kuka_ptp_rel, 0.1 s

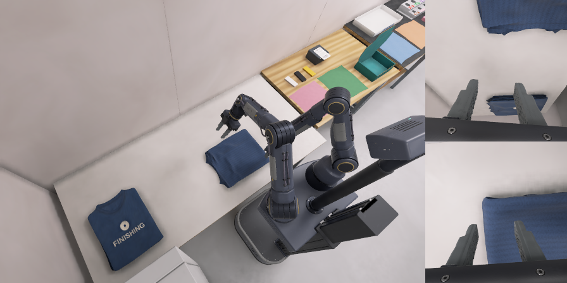R joints -37 44 -8 124 -28 24 58, 330 -35 98, 3 3 -100, 1 100 3, 46. L joints -37 50 -28 77 -32 73 109, 545 181 246, 3 55 -84, -99 15 6, 46. Torso joints 574. Base. Camera 69 621 1355, 36 -30 -88, -57 -82 4

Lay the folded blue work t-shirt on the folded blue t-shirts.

R: PTP_REL {A1 -0.11, A2 0.28, A3 -0.10, A4 -0.01, A5 -0.03, A6 -0.25, A7 0.13}
R: GRIP(46.8)
L: PTP_REL {A1 0.10, A2 -0.53, A3 0.89, A4 1.04, A5 -0.06, A6 -1.96, A7 -1.30}
